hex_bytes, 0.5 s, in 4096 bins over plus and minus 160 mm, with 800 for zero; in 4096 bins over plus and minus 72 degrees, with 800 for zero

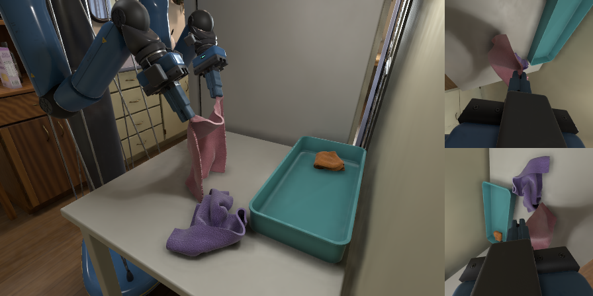R -79 179 517, 49 84 -24, -85 52 10, 5. L -17 180 706, 21 81 -55, 75 -50 -44, 4. Base. Camera 1218, 0 45 89, 100 0 0

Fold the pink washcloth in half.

67A5757818768619F1EDDB9FBA46FC758846864F67800800800
